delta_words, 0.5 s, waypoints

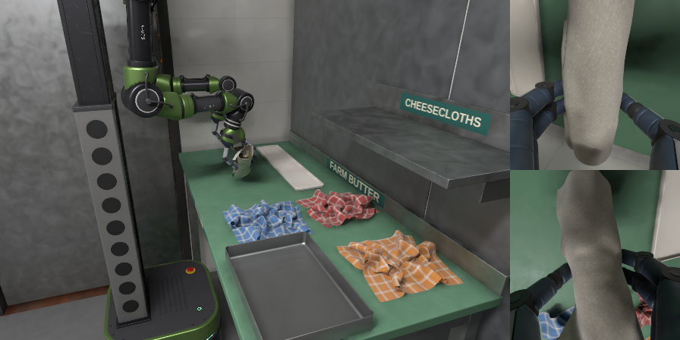R -51 480 1217, 29 95 10, 90 -31 30, 47, tips 0 -32 145, 12 33 146, -12 31 146. L -124 472 1522, 27 96 9, -91 29 -30, 49, tips 0 32 145, 12 -34 146, -12 -33 147. Base. Camera 1393, 0 39 92, 100 1 0

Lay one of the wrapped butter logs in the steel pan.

R right 2 down 36 away 1 tipnear 1 tipleft 5 close 15t500523493i500481496m500483496 L up 1 tipaway 0 close 15t500476493i500520496m500519495 B500500500
